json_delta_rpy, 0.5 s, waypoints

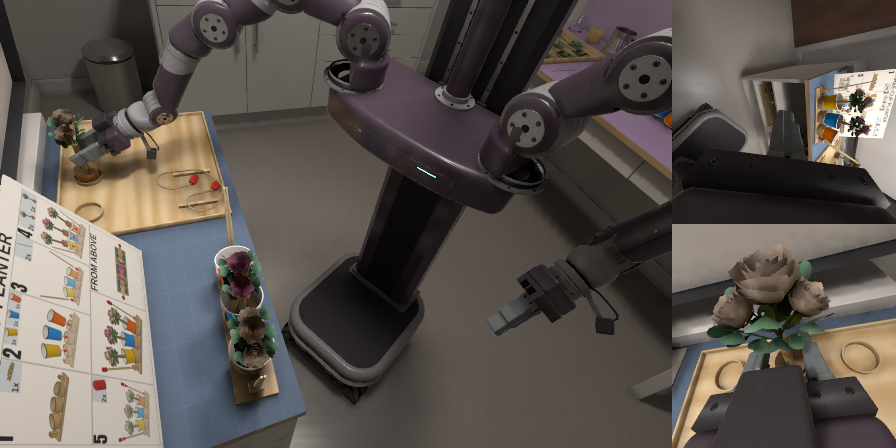R 500 -624 90, 78 -42 -46, -48 -88 -1, 46. L 246 326 180, 64 -31 -70, 45 -59 67, 0. Base. Camera 729 242 762, -58 -34 -75, -64 76 15

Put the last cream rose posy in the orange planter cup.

{"right": {"position": {"x": 0.0, "y": -0.1, "z": 0.0}, "grip": 0.08}, "left": {"position": {"x": 0.1, "y": -0.2, "z": 0.0}}}
